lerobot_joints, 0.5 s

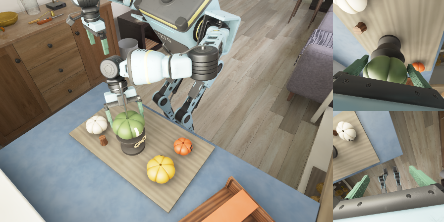R joints 149 23 -94 93 -65 95 -109, 491 -73 267, 0 0 -100, 0 -100 0, 110. L joints 136 34 -105 89 -99 96 -59, 600 267 137, 14 39 -91, -93 38 1, 107. Torso joints 325. Base. Camera 851 772 759, -46 -51 -73, -74 67 -1
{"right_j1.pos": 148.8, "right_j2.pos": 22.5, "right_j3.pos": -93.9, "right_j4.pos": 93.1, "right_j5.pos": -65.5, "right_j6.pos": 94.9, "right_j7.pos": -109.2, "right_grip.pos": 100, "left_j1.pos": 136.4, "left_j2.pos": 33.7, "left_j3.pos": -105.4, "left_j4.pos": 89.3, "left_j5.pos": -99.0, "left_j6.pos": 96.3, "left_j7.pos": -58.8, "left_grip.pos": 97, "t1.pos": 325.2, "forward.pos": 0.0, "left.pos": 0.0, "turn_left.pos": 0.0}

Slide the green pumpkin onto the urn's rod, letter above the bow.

{"right_j1.pos": 148.8, "right_j2.pos": 22.5, "right_j3.pos": -93.9, "right_j4.pos": 93.1, "right_j5.pos": -65.5, "right_j6.pos": 94.9, "right_j7.pos": -109.2, "right_grip.pos": 100, "left_j1.pos": 135.5, "left_j2.pos": 33.8, "left_j3.pos": -105.7, "left_j4.pos": 89.6, "left_j5.pos": -99.7, "left_j6.pos": 95.4, "left_j7.pos": -58.3, "left_grip.pos": 100, "t1.pos": 325.2, "forward.pos": 0.0, "left.pos": 0.0, "turn_left.pos": 0.0}
